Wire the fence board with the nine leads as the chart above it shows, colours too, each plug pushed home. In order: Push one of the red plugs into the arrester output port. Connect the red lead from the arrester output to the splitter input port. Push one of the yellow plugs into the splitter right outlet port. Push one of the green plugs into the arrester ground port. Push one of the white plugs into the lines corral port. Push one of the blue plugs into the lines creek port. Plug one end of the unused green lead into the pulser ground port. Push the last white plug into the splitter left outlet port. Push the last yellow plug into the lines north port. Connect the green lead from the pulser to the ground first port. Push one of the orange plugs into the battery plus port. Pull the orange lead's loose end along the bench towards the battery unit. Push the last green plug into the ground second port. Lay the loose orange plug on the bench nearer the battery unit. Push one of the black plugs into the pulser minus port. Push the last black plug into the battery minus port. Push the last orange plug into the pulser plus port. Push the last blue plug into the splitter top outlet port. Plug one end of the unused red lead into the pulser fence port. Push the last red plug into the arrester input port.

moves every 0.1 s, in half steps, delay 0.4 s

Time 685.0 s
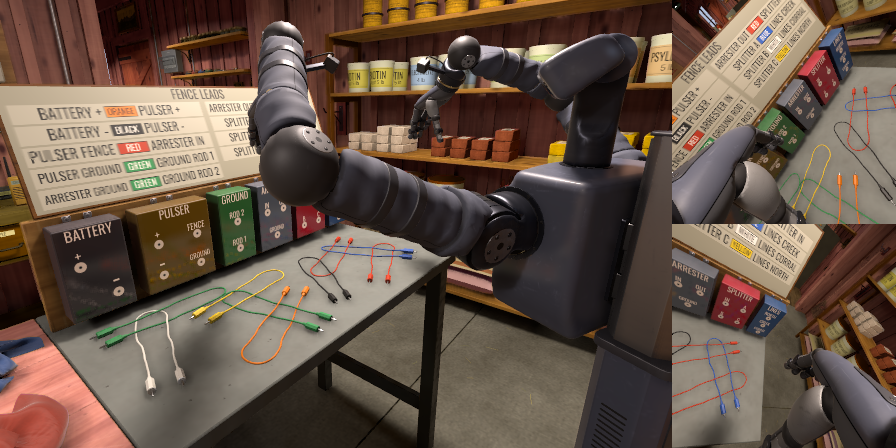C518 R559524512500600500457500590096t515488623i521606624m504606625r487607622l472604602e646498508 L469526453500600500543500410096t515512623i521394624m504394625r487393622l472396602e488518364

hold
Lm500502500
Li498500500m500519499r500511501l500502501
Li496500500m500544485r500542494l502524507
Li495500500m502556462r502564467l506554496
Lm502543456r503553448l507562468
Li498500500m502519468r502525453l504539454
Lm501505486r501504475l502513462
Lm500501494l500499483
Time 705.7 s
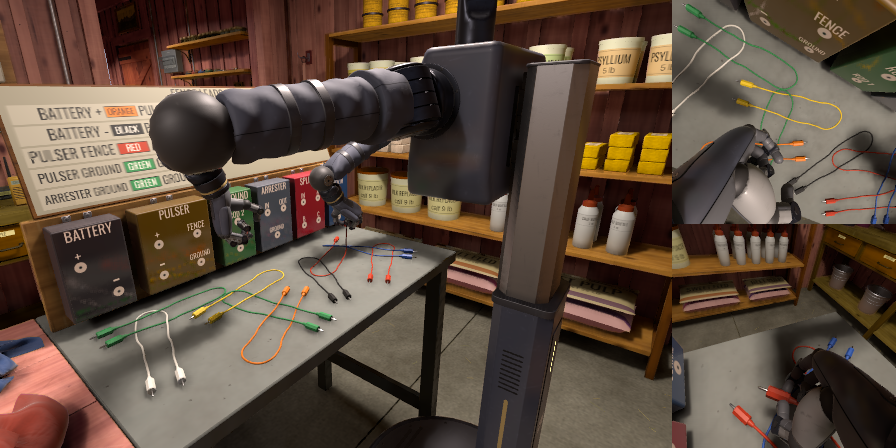C518 R504598545480589540598517511002t517534606i518557609m506545562r490542556l478542551e546517558 L453569456574548546548413513016t517475606i517431608m506456574r490459566l479461560e458508363

R417464466488454518500
R426478493488458516500
R438492513489464514500t502512494i503487492
R454504525490472510500t502515493i503486491
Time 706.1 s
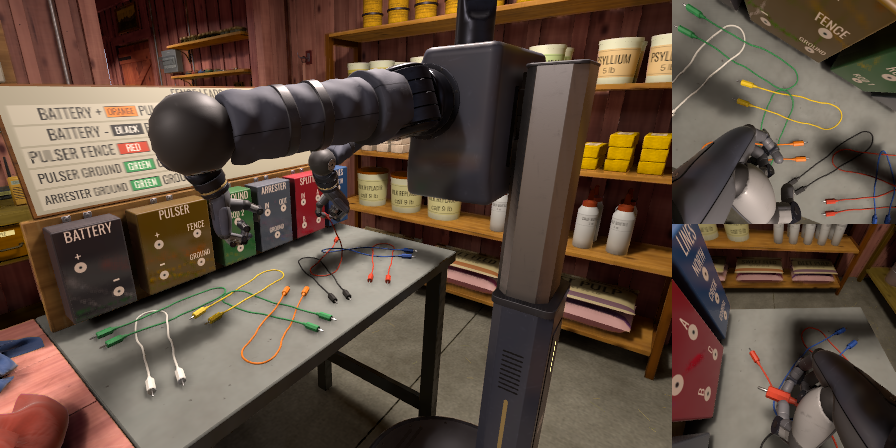C518 R489588530457586526586531539002t517534606i518557609m506545562r490543556l478542551e540510554 L453569456575548546548413513016t517475606i517431608m506456574r490459566l479461560e458508363

R473506523492484507500t502517491i503484489
R489504512497494504500t503519490i504482488
Rt503518490
Rt502513493i502487492m500501499l500500499
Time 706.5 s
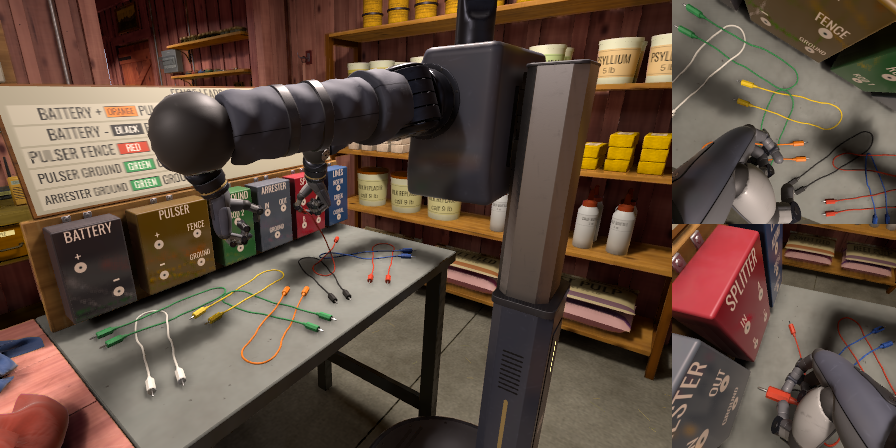C518 R470581524440580500562547563002t517534606i518557609m506545562r490543555l478542551e539506555 L453569456574548546548413513016t517475606i517431608m506456574r490459566l479461560e458508363

Rt502510495i502490494
hold
R500500502m500500501
R495500505498502498500
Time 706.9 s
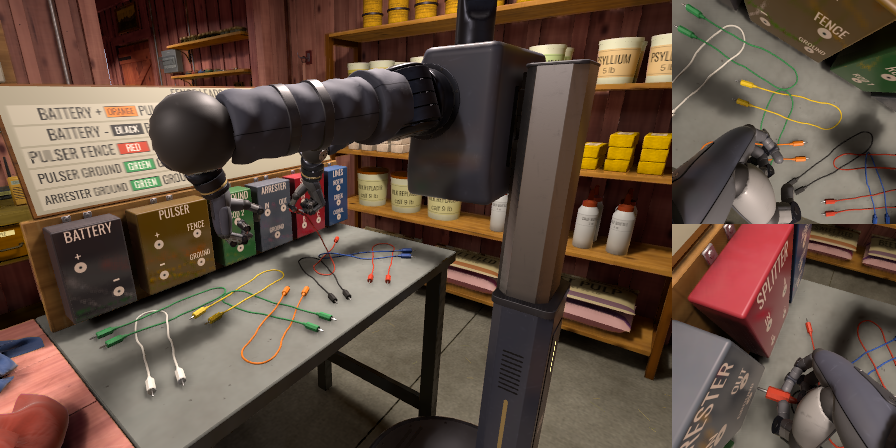C518 R466582527438578492556550566002t517534606i519557608m506545562r490543555l478542551e541507556 L453569456574548546548413513016t517475606i517431608m506456574r490459566l479461560e458508363

R490500508496502497500
R487498512496504497500
R489498512496504497500
R489500512498502498500
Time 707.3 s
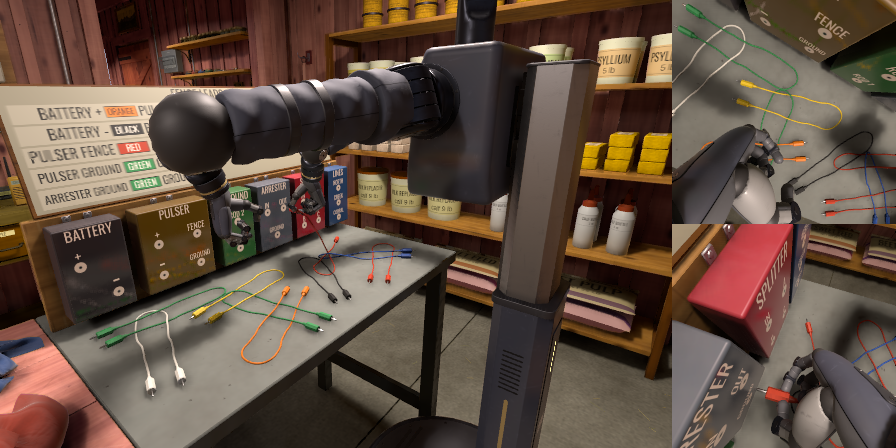C518 R466582527438578493556550566002t517534606i520557609m506546562r490543555l478542550e541507556 L453569456574548546548413513016t517475606i517431608m506456574r490459566l479461560e458508363

R488500510
R490500508
R492500507
Rt503512494i501487493l501500501
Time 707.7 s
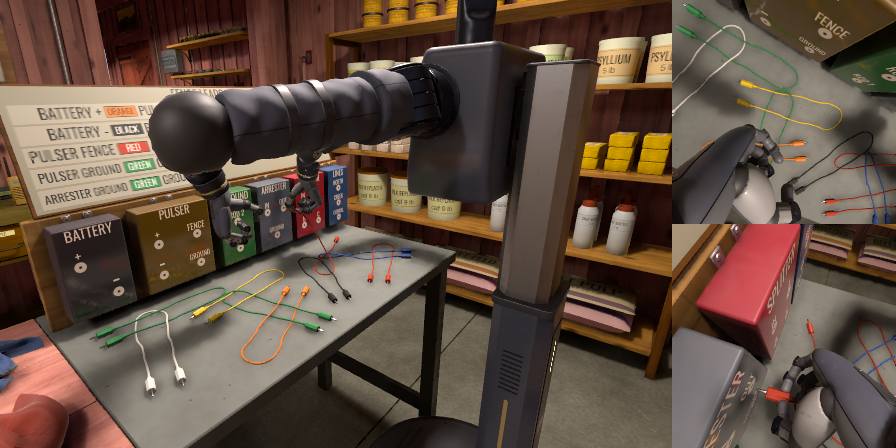C518 R464582530440579492559551563002t517534606i520557609m506546563r490543555l478542550e541507556 L453569456574548546548413513016t517475606i517431608m506456574r490459566l479461560e458508363

R495498503t503514492i501485491
Rt504517491i503484490
R497500504500502500500t504519489i504482488
Rt504520488i504481487
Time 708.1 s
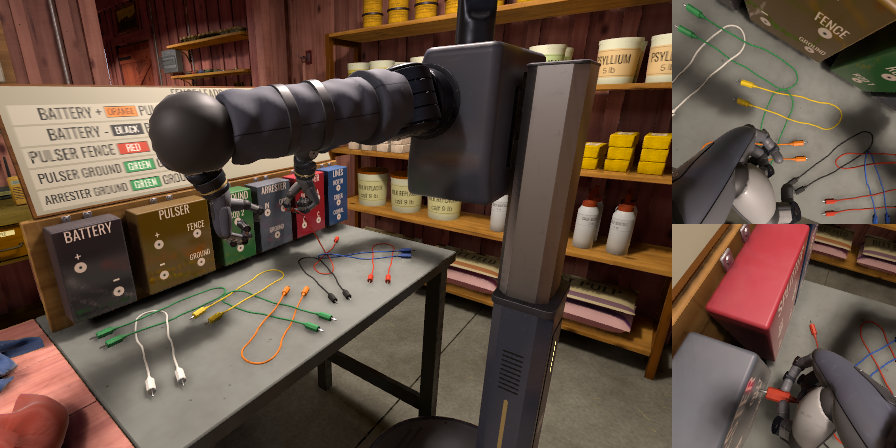C518 R462582531440580492559550563002t517534606i520557609m506546563r490543555l478542550e540508555 L453569456574548546548413513016t517475606i517431608m506456574r490459566l479461560e458508363

Rt504521487i504480486
hold
R495500505500502500500i504480486
R492500509500508500500
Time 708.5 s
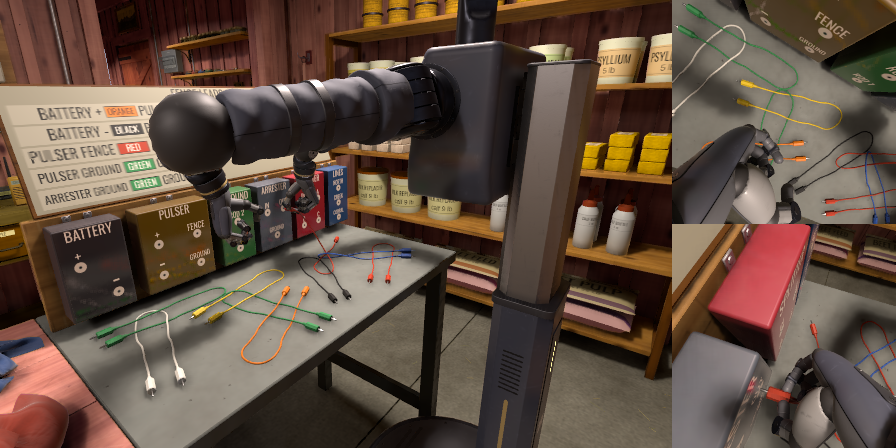C518 R462582531440580493559550563002t517534606i518557608m506546563r490543555l478542551e540508555 L453569456574548546548413513016t517475606i517431608m506456574r490459566l479461560e458508363

R487498512498514498500
R485498515499518496500
R485500515499522496500
R482498519498520498500
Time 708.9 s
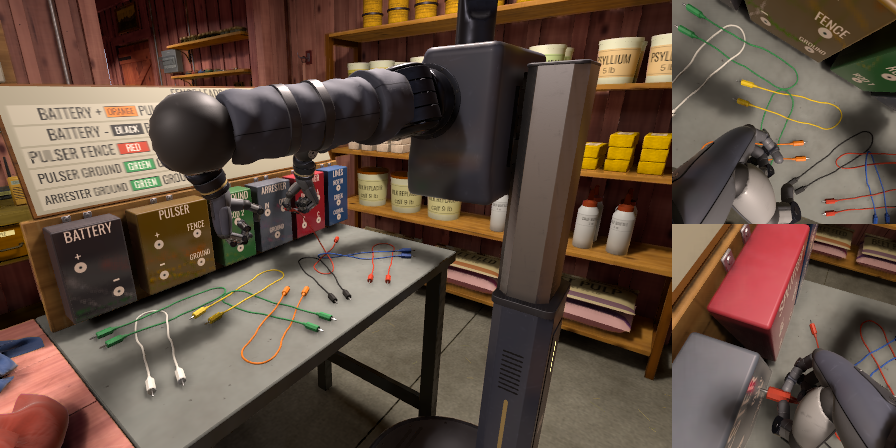C518 R462582531440580493560550562002t516534606i519557608m506546563r490543555l478542551e540508555 L453569456574548546548413513016t517475606i517431608m506456574r490459566l479461560e458508363

R479498522498514498500
R479498524498510498500
hold
hold
